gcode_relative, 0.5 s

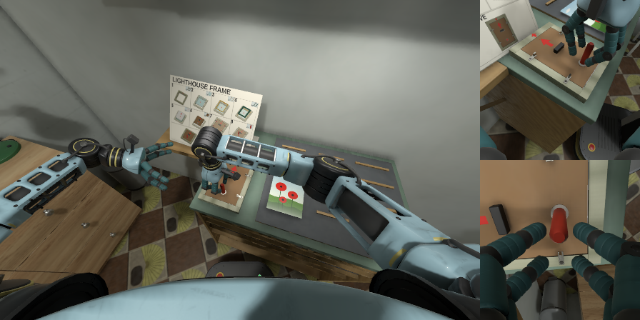R 410 81 76, 1 0 -100, -90 44 -1, 23, tips 19 -20 131, 19 20 131, -19 20 131, -19 -19 131. L 445 237 151, 12 -89 -44, -97 -21 16, 112, tips 19 88 117, 19 -88 117, -19 -88 118, -19 87 118. Base. Camera 127 2 603, 60 -1 -80, -1 -100 0

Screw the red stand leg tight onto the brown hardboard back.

T1 G91 G1 X-18.2 Y-5.5 Z0.4 A-0.1 B0.1 C62.8 S23.0
